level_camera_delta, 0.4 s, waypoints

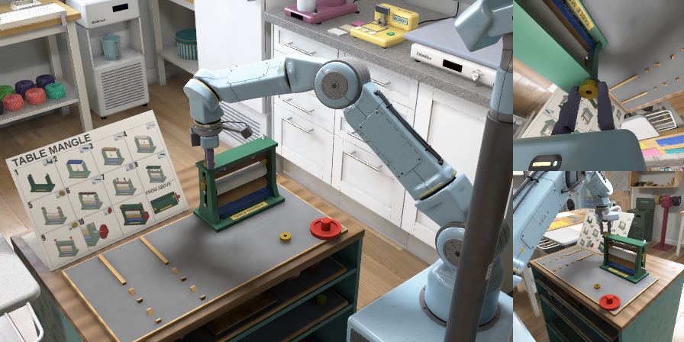R -126 797 1339, 0 100 0, 21 0 -98, 26. Base. Camera 1005, -1 52 85, 100 2 0

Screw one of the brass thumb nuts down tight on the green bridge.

R489500503500603500475 B500500500
